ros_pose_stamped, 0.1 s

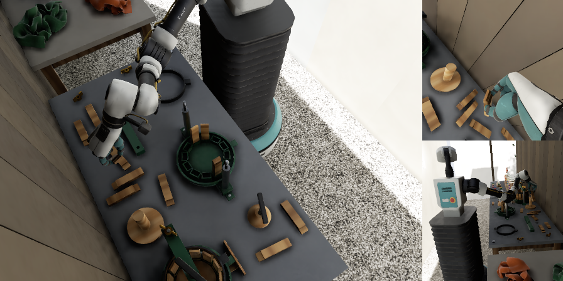R 471 -662 239, -5 1 -100, 45 -89 -3, 13, tips 15 27 124, 16 65 125, 7 45 62, -10 42 56, -22 41 52. Base. Camera 974 -546 1104, -45 17 -87, 37 93 -1
pose: {position: {x: 0.4712, y: -0.6618, z: 0.2389}, orientation: {x: -0.973, y: -0.230, z: 0.022, w: 0.010}}
gripper: {position: 0.0128}
thumb: {thumb_x: 0.0148, thumb_y: 0.0268, thumb_z: 0.1244}
index: {index_x: 0.0158, index_y: 0.0645, index_z: 0.1255}
middle: {middle_x: 0.0068, middle_y: 0.0446, middle_z: 0.0625}
ring: {ring_x: -0.0098, ring_y: 0.0421, ring_z: 0.0565}
little: {little_x: -0.0219, little_y: 0.0415, little_z: 0.0515}
base: {forward: 0.0000, left: 0.0000, turn_left: 0.000}

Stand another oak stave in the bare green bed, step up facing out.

pose: {position: {x: 0.4988, y: -0.6292, z: 0.2678}, orientation: {x: -0.951, y: -0.306, z: -0.014, w: 0.024}}
gripper: {position: 0.0000}
thumb: {thumb_x: 0.0159, thumb_y: 0.0404, thumb_z: 0.1212}
index: {index_x: 0.0170, index_y: 0.0523, index_z: 0.1218}
middle: {middle_x: 0.0068, middle_y: 0.0446, middle_z: 0.0624}
ring: {ring_x: -0.0099, ring_y: 0.0422, ring_z: 0.0563}
little: {little_x: -0.0215, little_y: 0.0415, little_z: 0.0515}
base: {forward: -0.0002, left: 0.0000, turn_left: 0.000}
